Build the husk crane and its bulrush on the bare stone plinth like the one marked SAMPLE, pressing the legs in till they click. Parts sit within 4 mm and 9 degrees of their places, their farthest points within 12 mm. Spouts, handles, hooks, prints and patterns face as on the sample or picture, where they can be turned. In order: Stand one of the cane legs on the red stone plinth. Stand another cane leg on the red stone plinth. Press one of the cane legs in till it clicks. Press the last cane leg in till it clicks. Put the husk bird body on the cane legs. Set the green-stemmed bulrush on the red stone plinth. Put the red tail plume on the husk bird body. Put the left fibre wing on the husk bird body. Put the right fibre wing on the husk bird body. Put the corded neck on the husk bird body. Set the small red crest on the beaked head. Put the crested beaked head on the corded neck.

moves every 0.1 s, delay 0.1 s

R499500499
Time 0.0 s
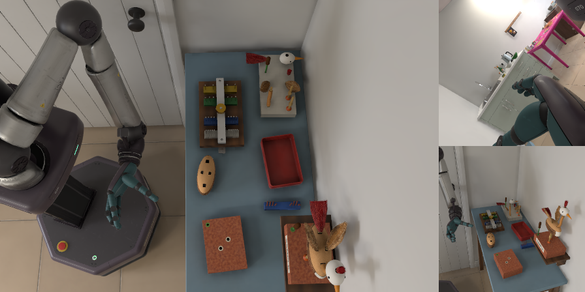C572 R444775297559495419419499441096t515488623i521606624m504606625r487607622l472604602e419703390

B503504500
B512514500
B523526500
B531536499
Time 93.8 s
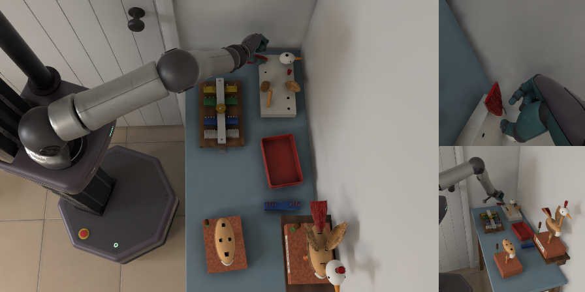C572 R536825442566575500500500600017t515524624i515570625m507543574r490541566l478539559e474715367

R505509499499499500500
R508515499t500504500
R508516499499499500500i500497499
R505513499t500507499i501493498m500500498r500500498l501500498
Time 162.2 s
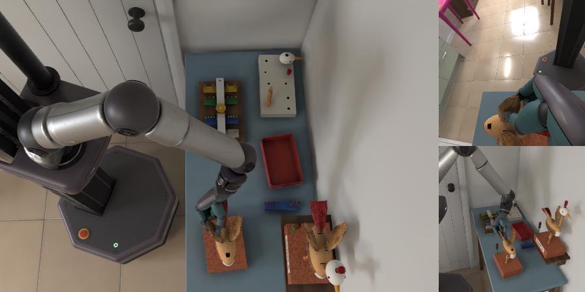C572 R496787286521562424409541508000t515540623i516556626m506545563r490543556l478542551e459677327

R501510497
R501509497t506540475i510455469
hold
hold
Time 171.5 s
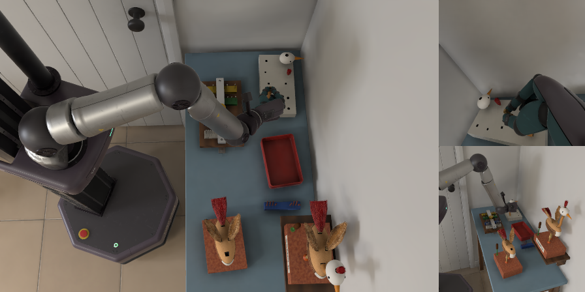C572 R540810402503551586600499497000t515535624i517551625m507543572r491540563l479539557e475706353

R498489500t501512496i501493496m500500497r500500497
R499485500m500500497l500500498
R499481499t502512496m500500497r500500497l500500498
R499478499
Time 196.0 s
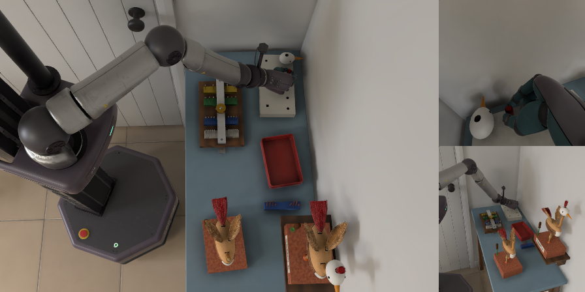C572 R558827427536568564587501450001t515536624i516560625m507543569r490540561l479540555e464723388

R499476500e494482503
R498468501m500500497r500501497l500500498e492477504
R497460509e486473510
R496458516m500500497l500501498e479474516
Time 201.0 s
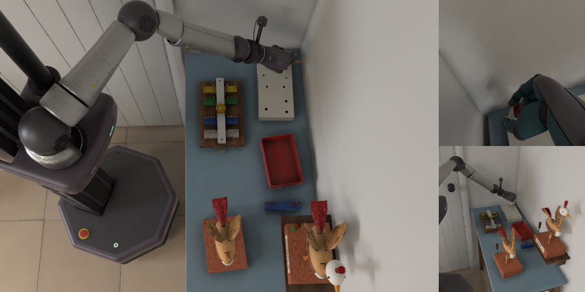C572 R555817441534574559586500450015t515526624i515568625m506543574r490540566l479539559e447724407

R498483497
R496479493
R493477487
R489479480
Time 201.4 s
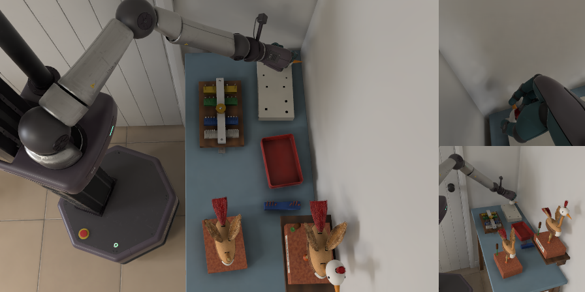C572 R555812440534574559586500450017t515524624i515569626m506543574r490540566l479539559e447717405

R485483475
R485489477
R489493485
hold
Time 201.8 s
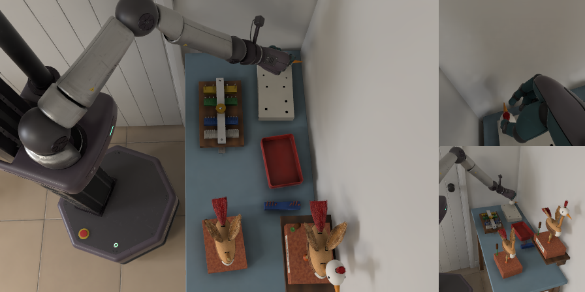C572 R551807433534574558586500450017t515524624i515569626m506543574r490540566l479539559e451706398

hold
hold
hold
R501508501503499498500
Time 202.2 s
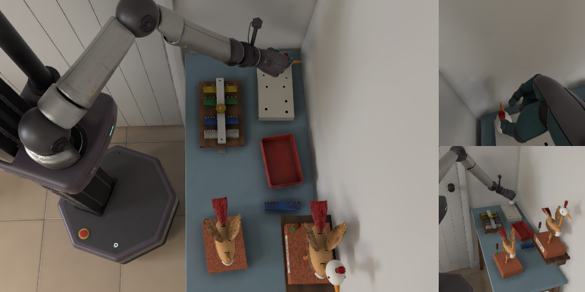C572 R550807432534574559586500450017t515524624i515569626m506543574r490540566l479539559e451705397

R504517503505499497500
R506521505506499496500
R506519506505499497500
R504513507
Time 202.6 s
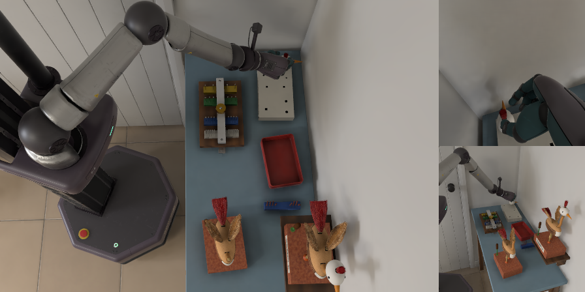C572 R552813433536569563587500451017t515524624i515569626m506543574r490540566l479539559e456710394

R503510507
hold
hold
hold
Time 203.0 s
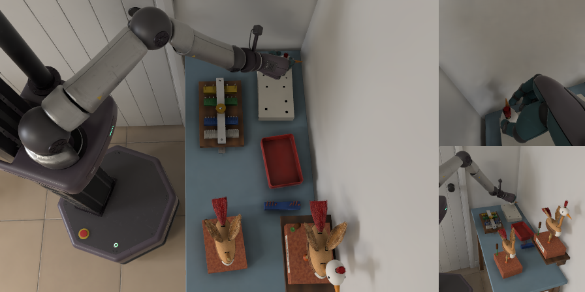C572 R553815435536568564587500451017t515524624i515569626m506543574r490540566l479539559e457714394

R499499500
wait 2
R499500500t500504501i500494500
R500500500
Rt500505500i500494500
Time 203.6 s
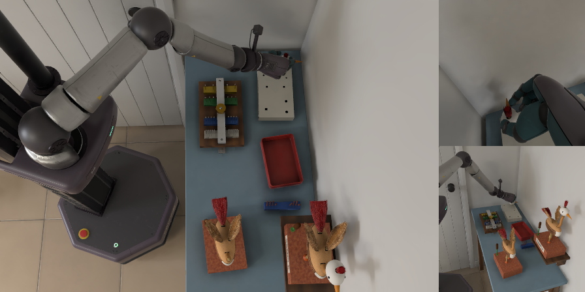C572 R553816436536568564587500451014t515526625i515566626m506543574r490540566l479539559e457714395

Rt500506500i500494500
Rt500506500i500494500
Rt500505500i501494500
Rt500506500i501493500
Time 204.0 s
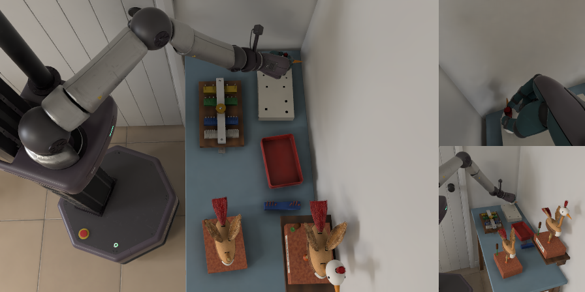C572 R554816436536568564587500451004t515532625i515560626m506543574r490540566l479539559e457715395

Rt501508497i502491497r500500499
Rt502517494i503483493m500500497r500500497l500500498
Rt502524490i504477489
Rm500500497r500500497l501500497
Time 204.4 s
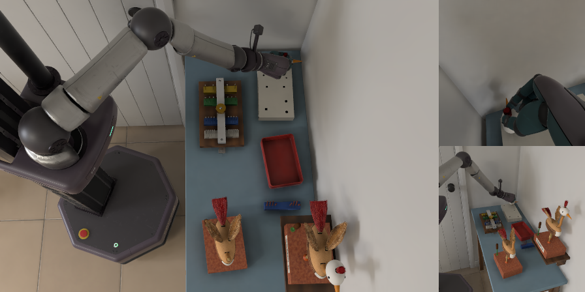C572 R554816436536568564587500451002t515534625i516557626m506543572r490540564l479539558e457715395

Rt503524491i504477490m500500497r500500497
R500499500m500500497r500500497l501501497
R500500501m500500497r500500497
R500502502
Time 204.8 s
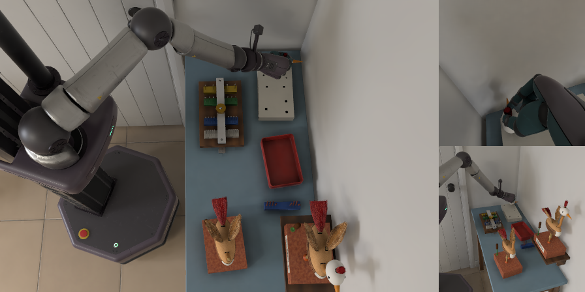C572 R554816436536568564587500451001t515534624i516557626m506543569r490540561l479540555e457715395

R500502502m500500497r500501497l500500498
R500502502
hold
Rm500501497r499501498l500501499
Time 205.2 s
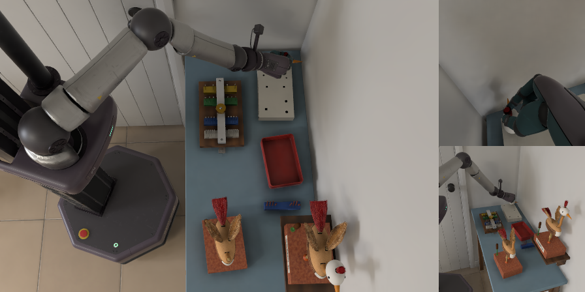C572 R554816437536568564587500451001t515534624i516557626m506544566r491541558l479540553e457716395

hold
hold
R499503500m500501499r500501499l500501499
hold
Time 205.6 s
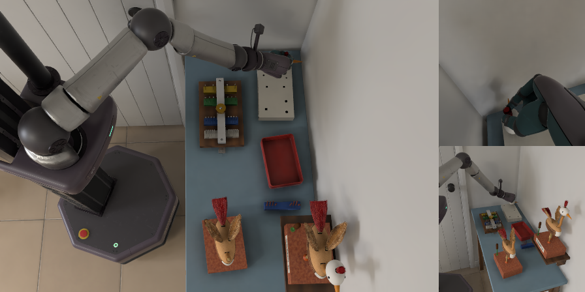C572 R554816437536568564587500451002t515534624i516557626m506545563r490542557l479541552e457716395

hold
hold
R499501499t501518494i503483493
R499499499t500506498i501494498
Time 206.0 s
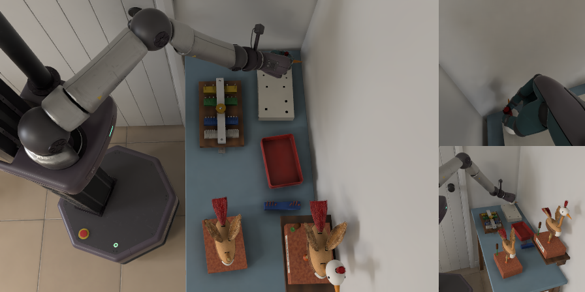C572 R555816437536568564587500451002t516534624i516557626m507545563r490542556l478542551e457716395

R499498499t500499500i500501500
R498497499t500497500i500503500
R496488495t500495500i499505500
R493478490t500489499i499512499m500498504r500500503l500498504
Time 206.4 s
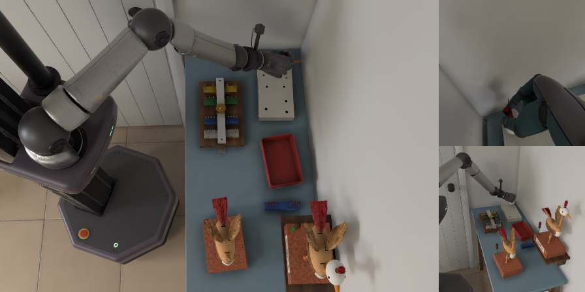C572 R554816437536569564587500451007t515530625i516560626m507545563r490542556l478542551e457715395

R491466485t500493500m500499504r500499504l500499503
R489463482i500506500m500500506r500500505l501498506
R491470486m500500503r500500504l501499504
Rt500501500m500500504r500500504l501499504
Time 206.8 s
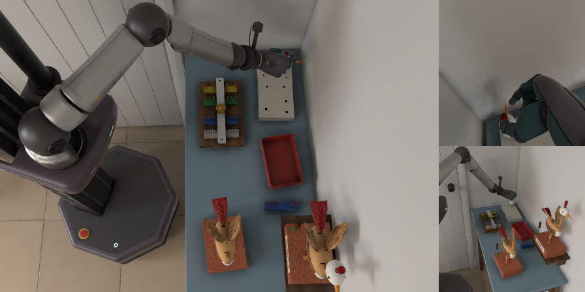C572 R552805432536568564587500451019t515523625i515570625m507544568r490542561l479539557e456704391

Rm500501503l500500502
Rm500500502r500500502l500500502
Rm500500502r500499502
hold
Rt500499500i500501500m500500502
